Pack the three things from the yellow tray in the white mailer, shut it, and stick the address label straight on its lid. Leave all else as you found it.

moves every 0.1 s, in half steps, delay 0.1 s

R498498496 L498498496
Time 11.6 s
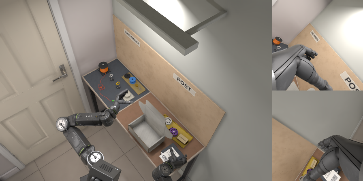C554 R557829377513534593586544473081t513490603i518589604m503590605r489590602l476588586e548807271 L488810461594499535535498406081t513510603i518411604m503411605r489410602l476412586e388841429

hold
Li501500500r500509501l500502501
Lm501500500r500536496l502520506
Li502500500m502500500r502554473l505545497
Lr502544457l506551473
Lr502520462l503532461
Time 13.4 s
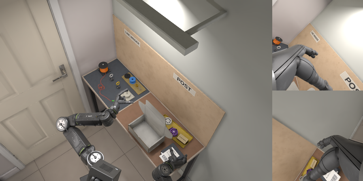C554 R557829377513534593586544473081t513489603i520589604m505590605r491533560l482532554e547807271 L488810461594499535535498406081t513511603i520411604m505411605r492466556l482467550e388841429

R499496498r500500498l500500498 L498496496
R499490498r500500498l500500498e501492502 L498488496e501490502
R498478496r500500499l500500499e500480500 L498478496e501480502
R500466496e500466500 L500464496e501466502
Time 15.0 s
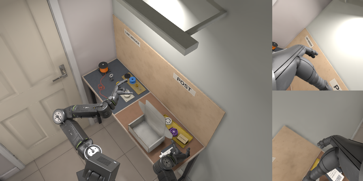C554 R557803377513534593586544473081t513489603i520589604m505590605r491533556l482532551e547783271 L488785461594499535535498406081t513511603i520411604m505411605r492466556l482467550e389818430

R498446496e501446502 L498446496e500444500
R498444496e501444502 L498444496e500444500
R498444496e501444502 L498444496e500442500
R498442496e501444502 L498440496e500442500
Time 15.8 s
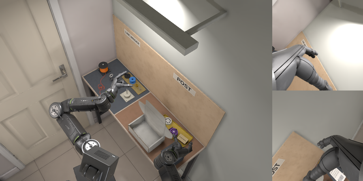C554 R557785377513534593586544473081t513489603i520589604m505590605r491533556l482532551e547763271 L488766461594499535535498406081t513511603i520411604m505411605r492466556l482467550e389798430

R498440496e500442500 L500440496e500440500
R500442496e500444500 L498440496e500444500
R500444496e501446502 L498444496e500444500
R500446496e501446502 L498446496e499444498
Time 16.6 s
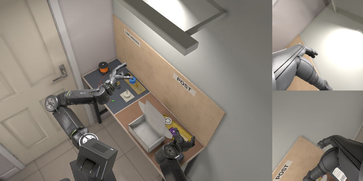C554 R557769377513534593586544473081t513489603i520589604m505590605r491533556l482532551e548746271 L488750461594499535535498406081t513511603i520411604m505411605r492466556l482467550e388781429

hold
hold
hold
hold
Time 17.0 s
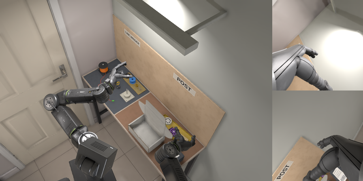C554 R557768377513534593586544473081t513489603i520589604m505590605r491533556l482532551e548746271 L488749461594499535535498406081t513511603i520411604m505411605r492466556l482467550e388780429

hold
B502503505
B508510516
B515519532
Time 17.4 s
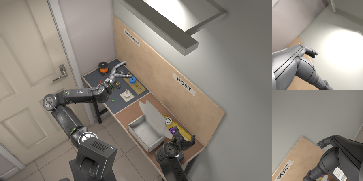C554 R556767380511533594586544474081t513489603i520589604m505590605r491533556l482532551e549746275 L486748462593499537537499407081t513511603i520411604m505411605r492466556l482467550e387780430

B522528546
B527536558
B531542567
B532546573
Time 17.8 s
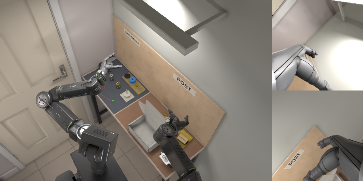C554 R551768409498534594589544486081t513489603i520589604m505590605r491533556l482532551e555746298 L470748481587499549549499413081t513511603i520411604m505411605r492466556l482467550e377780435

B533547575
B533546574
B531543569
B527538561
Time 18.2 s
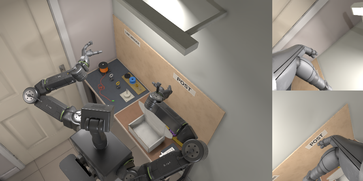C554 R531768454478534591590544505081t513489603i520589604m505590605r491533556l482532551e560745345 L437749507575499566566498425081t513511603i520411604m505411605r492466556l482467550e357780441

B522530550
B517522537
B510513522
hold
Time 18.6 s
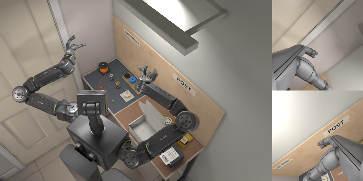C554 R514768479466534588588543517081t513489603i520589604m505590605r491533556l482532551e558746378 L414749519565499576576498435081t513511603i520411604m505411605r492466556l482467550e342780442

hold
hold
hold
hold
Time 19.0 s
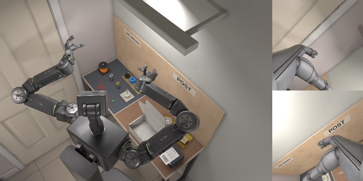C554 R515767477466533588588544518081t513489603i520589604m505590605r491533556l482532551e558746380 L414748517565499576576499435081t513511603i520411604m505411605r492466556l482467550e341780443

hold
L498500500
hold
R502496490
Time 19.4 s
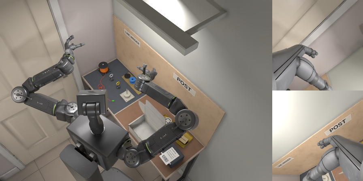C554 R514768480466534588588544518081t513489603i520589604m505590605r491533556l482532551e557746381 L413749519565499576576498435081t513511603i520411604m505411605r492466556l482467550e341780443

hold
hold
hold
hold
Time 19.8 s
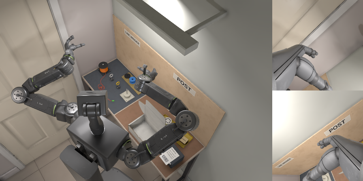C554 R514767479466534588588544518081t513489603i520589604m505590605r491533556l482532551e557746381 L413748518565499576576498435081t513511603i520411604m505411605r492466556l482467550e341780442

E487505
E460514
E425526
E393538
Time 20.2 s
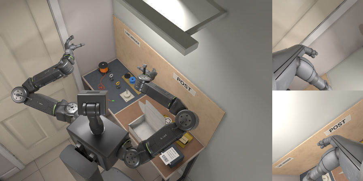C554 R514767479466534588588544518081t513489603i520589604m505590605r491533556l482532551e557746381 L413749519565499576576498435081t513511603i520411604m505411605r492466556l482467550e341780442

E373545
E369546
E382542
E411532
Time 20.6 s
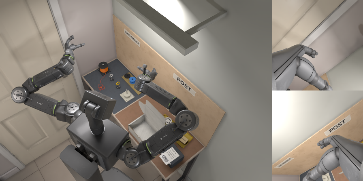C554 R514767479466534588588544518081t513489603i520589604m505590605r491533556l482532551e557746381 L413749519565499576576498435081t513511603i520411604m505411605r492466556l482467550e341780442

E447519
hold
hold
hold
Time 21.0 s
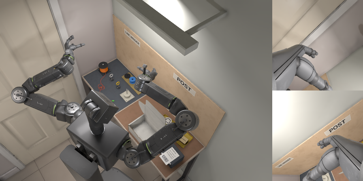C554 R514767479466534588588544518081t513489603i520589604m505590605r491533556l482532551e557746381 L413749518565499576576498435081t513511603i520411604m505411605r492466556l482467550e341780442

hold
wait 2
R517522491495508511500t500501500i500498501r500501499
R532550486488518524500t500506502i500496502m500497501l500501499
R552582483480528542500t500501501i500499501m500498500
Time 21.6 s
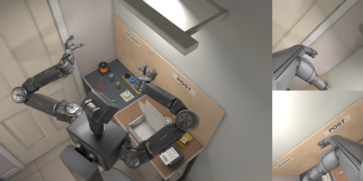C554 R515769479466534588587546516081t513490603i520588605m505590605r491534556l482532551e557746381 L413749519565499576576498435081t513511603i520411604m505411605r492466556l482467550e341780442

R565604479474536553500
R574620477470542560500e538558489
R576626473468544563500
R576630470468546563500
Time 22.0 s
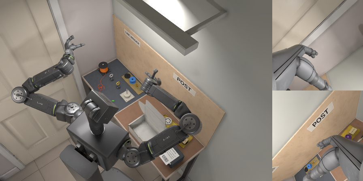C554 R525785476473538589572569493081t513491604i520586605m505588605r491534555l482533550e563753380 L413749519565499576576498435081t513511603i520411604m505411605r492466556l482467550e341780443

R574630468468546563500
R573630470470548563500
R571630469470548563500
R568632466470550563500e525568477
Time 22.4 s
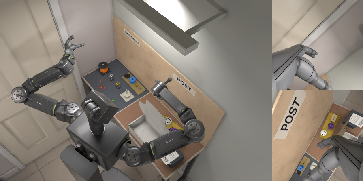C554 R537805472481545587540585465081t513491604i520586606m505588605r491534555l482533550e568764377 L413749518565499576576498435081t513511603i520411604m505411605r492466556l482467550e341780442

R568632463470550560500
R566632460470552560500
R561634459470554560500
R557634458473554560500
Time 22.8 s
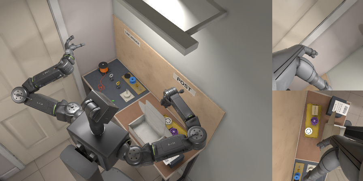C554 R548827467488553584499584446081t513491604i520586606m505588605r491534555l482533550e572775373 L413749518565499576576498435081t513511603i520411604m505411605r492466556l482467550e341780442

R556634456473556560500
R553636453475558559500
R548636452473560557500
R544638451474560556500
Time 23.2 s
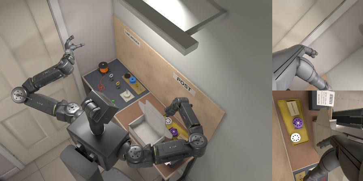C554 R556848461494562578456568442081t513491604i520586606m505588605r491534555l482533550e574787370 L413749518565499576576498435081t513511603i520411604m505411605r492466556l482467550e341780442

R541638451474562556500e495574487
R537638452474564556500e491576489
R534640452474566556500e487576493
R529640455476568554500
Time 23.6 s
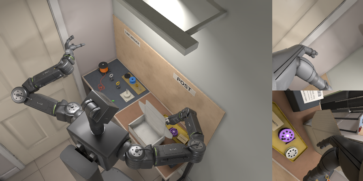C554 R563873453498573568417538458081t513491604i520586606m505588605r491534555l482533550e573802367 L413749518565499576576498435081t513511603i520411604m505411605r492466556l482467550e341780442

R526636461476568552500
R519618468480560544500
R512594478484548534500
R507560484489530523500
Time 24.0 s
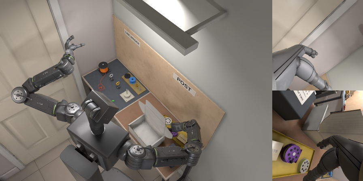C554 R567892447500580559402510486081t513491604i520586606m505588605r491534555l482533550e570814368 L413749518565499576576498435081t513511603i520411604m505411605r492466556l482467550e341780442

R503530491495516511500
hold
hold
hold
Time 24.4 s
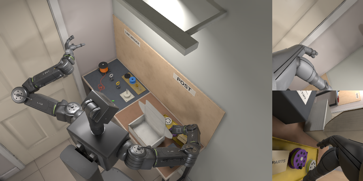C554 R568896446500582557400505492081t513491604i520586606m505588605r491534555l482533550e568817368 L413749518565499576576498435081t513511603i520411604m505411605r492466556l482467550e341780442

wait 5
R497516503t500507501i500497500m500495500
R497536509500498503500i500497500
R498558514i500498500m500495500
R499570516500496503500t500501500i500502499
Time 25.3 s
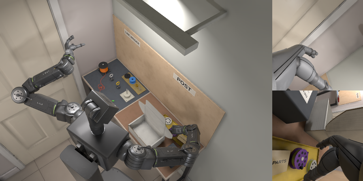C554 R567898447499582558400505492074t513496605i519581607m505584605r491534555l482533550e568818370 L413748518565499576576498435081t513511603i520411604m505411605r492466556l482467550e341780442

R499566513i501503498
R497554509i501505498m500499500
R497532503t500505501i500506499m500498500
Rt500501500i500506498m500499500
